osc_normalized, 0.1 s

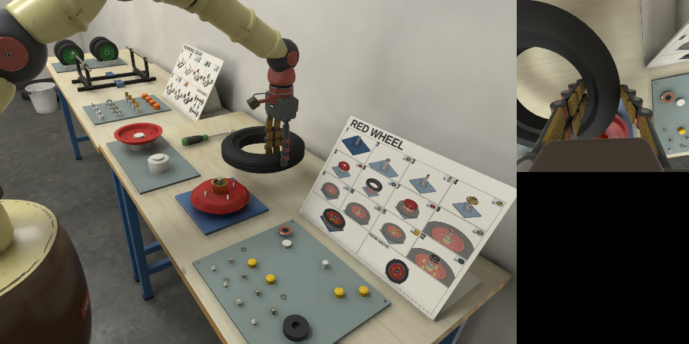R 703 298 126, 1 -2 -100, 25 -97 2, 56. Base. Camera 461 -579 612, 18 84 -52, 98 -19 3

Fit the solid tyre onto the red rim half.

[-0.096, -0.096, 0.048, -0.010, 0.000, 0.099, 0.32, 0.000, 0.000, 0.000]
